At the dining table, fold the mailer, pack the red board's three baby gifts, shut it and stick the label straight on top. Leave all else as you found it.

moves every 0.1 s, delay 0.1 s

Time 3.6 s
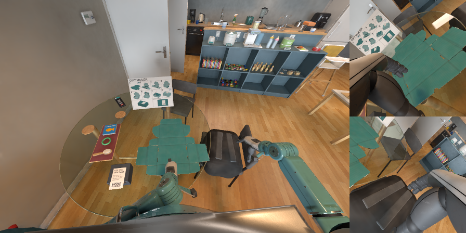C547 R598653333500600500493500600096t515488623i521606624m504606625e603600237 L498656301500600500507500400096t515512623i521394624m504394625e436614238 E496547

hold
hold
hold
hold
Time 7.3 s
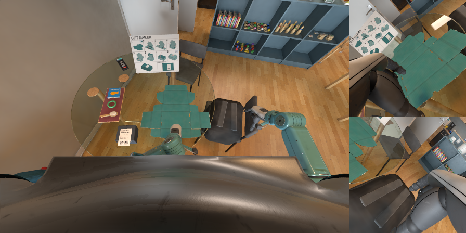C562 R606649329500600500501500600072t515488623i516605624m506543575e603597233 L504653305500600500499500400072t515512623i515394624m506457574e437610248 E500562

R475492524502487501500t500506501i500493501m500500499 L478491535502512499500t500494502i500506502
R469490530502484501500t500511501i500488501 L472489544502515499500t500488501i500511501
R469490530502485501500t500514500i500485497 L473489544502516499500t500486500i500515498
R470490529502485502500t500513495i500486490 L474488542502516498500t500489498i500511496e465484532
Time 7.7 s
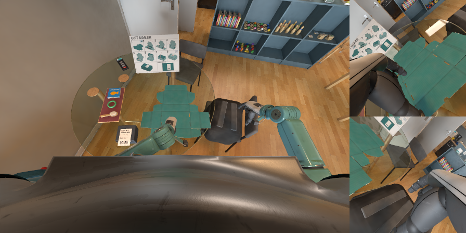C562 R596646339499600502483498599058t515497624i516595625m506543574e604597244 L495649319501600502482502402057t515503625i516405626m506457574e425607258 E500562

R470490529502484502500t499512489i500487483 L474488542502515498500t500491493i500510489e466481532
R469490530502484501500t500512484i500490487 L473488543502515499500t500489486i500512485
R469490530503485501500t501510487i501490493 L473489543502515499500t501490485i501510488
R469490529503485502500t501512493i501490499 L473489542502515499500t501490489i501509494
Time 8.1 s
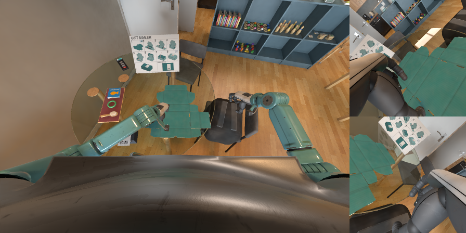C562 R583642352497600504461495592031t516514611i516577608m506543574e602596259 L484644337503600505461506408033t516488614i516422611m506457574e412598272 E500562

R469490529502485502500t501510497i501495499 L473489542502515498500t501489495i501509498
R470490529502485501500t501504499i501495500 L473488542502515498500t501491498i501506499
R470490529502484501500 L473489542501515499500t500497500i501505500
R470490529503484502500t500499500 L473489542501515499500
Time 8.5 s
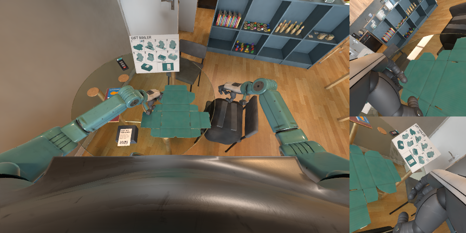C562 R570637364494600506442491581017t517524606i517568608m506543574e596593274 L473639355506600507441509419017t517476607i517431608m506457574e404587283 E500562

R470490529503485502500t500502500i500499500 L474489542502515498500t500501500
R469492529502485501500t500503500 L474489542502516498500t500497500
R468493527502484501500t499500500i500499500 L476489542502516499500
R473495521502488501500t500501499i500497499m500500499 L483492536502513499500t500500499i500501499
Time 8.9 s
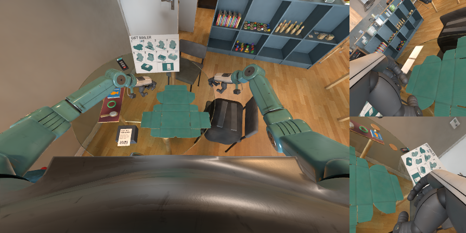C562 R557634377490599508425487565015t517525606i518567608m506543574e586586291 L462635374510599507425512435015t517475607i518434608m506457574e408577295 E500562

R481497514501494500500t501502500i499500500m500501500 L490496526502510499500t500498498i500504498m500500498
R490499507501498500500t500502500i500499500m500501500 L496499513t501499500i499500500m500499500
Rt500501500i500501500m500500501 Li500499501m500500501
R499500500500500500500t500501500i500501500
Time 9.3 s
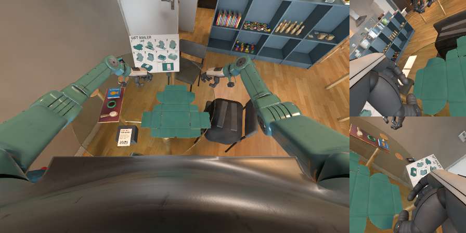C562 R550633382489599508420486558013t517527606i517566608m506544574e581582296 L458633383512599508418514444012t517473606i517435607m506456573e415574301 E500562

Li500499500
hold
hold
hold
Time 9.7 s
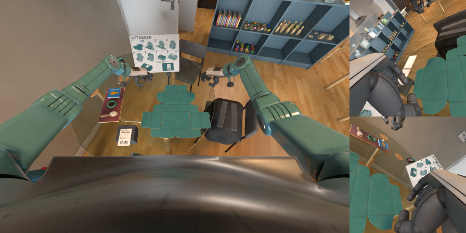C562 R550633382489599508420486558013t517528606i517567608m506544575e581582296 L458633383511599508418514444013t518473607i517433608m506457574e415574301 E500562

R501501500 L500501500
R501505500e498506499 L500505500e502507499
R500510500e498512499 L500510500e503514499
R499516500e499518500 L500515500e502520499
R500519500e501521500 L500519500e502524499
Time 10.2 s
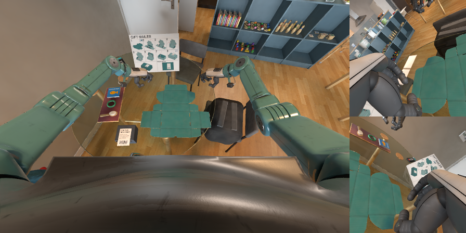C562 R550633382489599508420486558013t517528606i517567608m506544575e580583296 L458633383511599508418514444013t518473607i517433608m506457574e416576300 E500562

R500523500e500523500 L500524500e503527499
R501527500e499524500 L500527500e504527500
R500525500e499524501 L500524500e502526500
R500521500e500523500 L500521500e500524500
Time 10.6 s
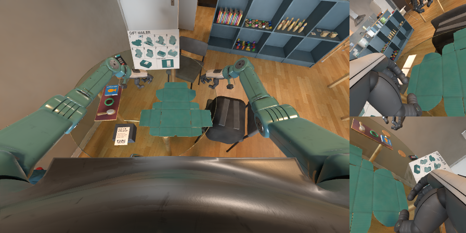C562 R550635380489599508420486558013t517528606i517567608m506544575e580584294 L458635381512599508418514444013t518473607i517433608m506457574e417578298 E500562

R500519501e501522500 L500520500e500523500
R500520500e502522500 L500520500e499523500
R500519500e502523500 L500519500e498523500
R500520500e501523500 L500520500e499523501
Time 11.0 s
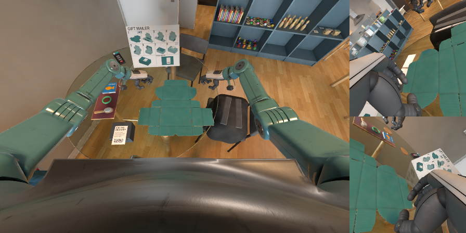C562 R550635379489599508420486558013t517528606i517567608m506544575e581585293 L458635380511599508418514444013t518473607i517433608m506457574e416580297 E500562

R500521500e501523500 L500520500e499523501
R500520500e502523500 L500520500e499523501
R501519500e502523500 L500520500e498523501
R500520500e502523500 L500520500e498523501
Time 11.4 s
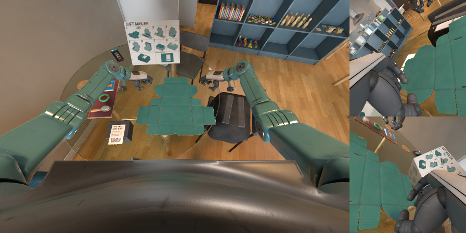C562 R550635377489599508420486558013t517528606i517567608m506544575e581586291 L458635378511599508418514444013t518473607i517433608m506457574e416581295 E500562

R500520500e502523501 L500519500e498524501
R500521500e502524501 L500520500e499524501
R500520500e502524500 L500520500e498524501
R499520500e502524500 L500521500e498524501
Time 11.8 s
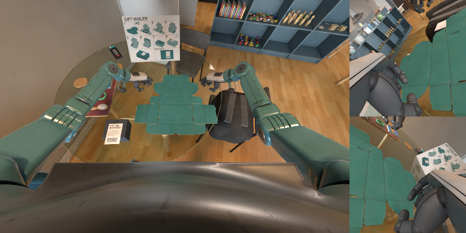C562 R550635375489599508420486558013t517528606i517567608m506544575e582588289 L458635376511599508418514444013t518473607i517433608m506457574e415583293 E500562

R500520500e503524501 L500521500e498524501
R500520500e503524501 L500521500e498525501
R500520500e503524501 L500519500e498525501
R500520500e503524501 L500519500e498524501
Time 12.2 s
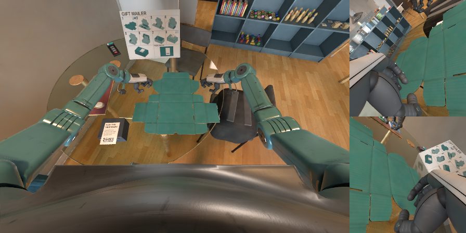C562 R550635372489599508419486558013t517528606i517567608m506544575e583589286 L458635373511599508418514444013t518473607i517433608m506457574e414584290 E500562

R500520500e503524501 L500519500e497524501
R500520500e503524501 L500520500e497525501
R500520500e504524500 L500520500e497525501
R500517500e504524500 L500517500e497524501
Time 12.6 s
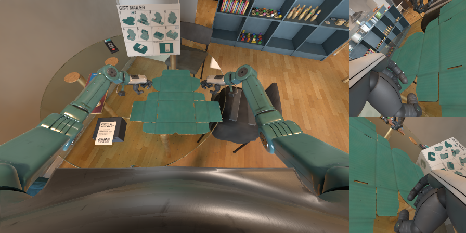C562 R550635369489599508420486558013t517528606i517567608m506544575e585590283 L458635370511599508418514444013t518473607i517433608m506457574e413586287 E500562

R500512500e505522501 L500513500e496523501
R500507500e504515501 L500507500e497516501
Re503506500 Le499507500
hold
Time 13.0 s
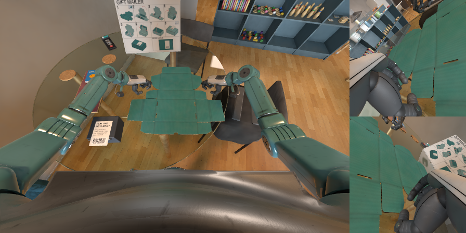C562 R550632366489599508420486558013t517528606i517567608m506544575e587591281 L458632368511599508418514444013t518473607i517433608m506457574e411587285 E500562

hold
hold
hold
R500508502 L500508502
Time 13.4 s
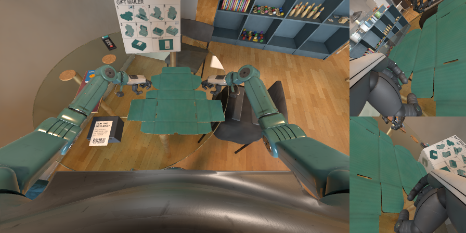C562 R550632367489599508420486558013t517528606i517567608m506544575e587591281 L458632368511599508418514444013t518473607i517433608m506457574e411587285 E500562

R500516503 L500515503500501500500
R500517503 L500516503
R500513501 L500513501
R500510500 L500510500
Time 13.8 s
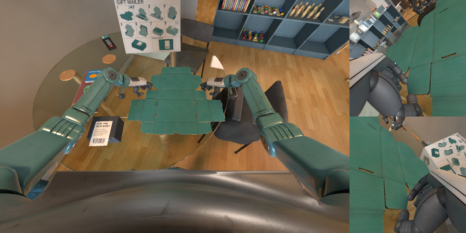C562 R550638368489599508420486558013t517528606i517567608m506544575e585591282 L458638369512599508418514445013t518473607i517433608m506457574e414587286 E500562

R500510500 L500510500
R500509500 L500509500
R500507500 L500508500
R500504500
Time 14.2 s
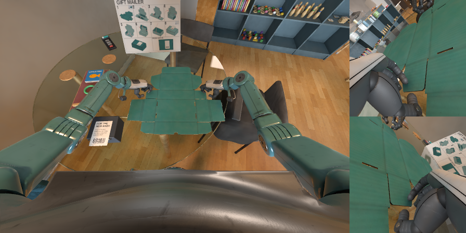C562 R550642368489599508420486558013t517528606i517567608m506544575e584591282 L458642369512599508418514445013t518473607i517433608m506457574e415588286 E500562

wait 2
Lt499500500
R500501500
R500504500t500499501 L500504500
R500506500 L500506500
R500506500 L500506500
